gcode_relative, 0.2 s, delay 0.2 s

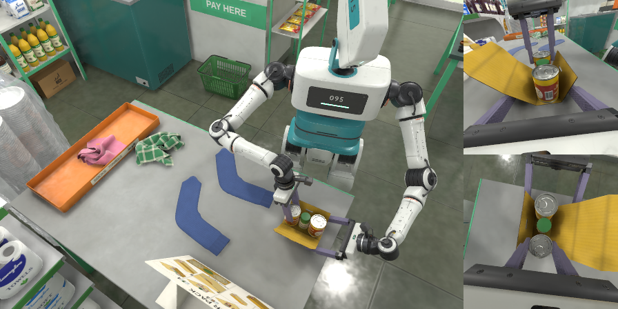R 451 -69 63, 6 26 -96, 97 -23 0, 55. L 490 26 21, -21 -89 -41, -97 23 0, 128. Base. Camera 1120 -69 1172, -61 -21 -76, -29 96 -4

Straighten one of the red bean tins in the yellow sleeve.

T1 G91 G1 X-0.2 Y1.2 Z0.5 A0.0 B0.0 C0.0 S45.2
T2 G91 G1 X0.0 Y0.0 Z0.0 A0.0 B0.0 C0.0 S127.9
